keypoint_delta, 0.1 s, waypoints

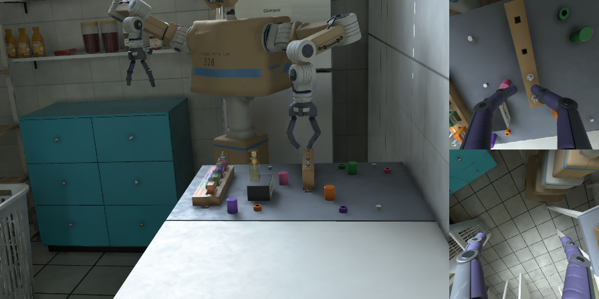R -369 274 2079, 0 100 0, 78 0 -62, 126, tips 0 -74 146, 0 74 147. L 229 453 1606, -1 100 1, 94 2 -35, 22, tips 0 20 146, 0 -19 147. Base. Camera 581, -2 27 96, 100 7 0

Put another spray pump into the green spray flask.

R500500500t500500500i500500500 L512506495504500505495499508t500500500i500500500 B500500500
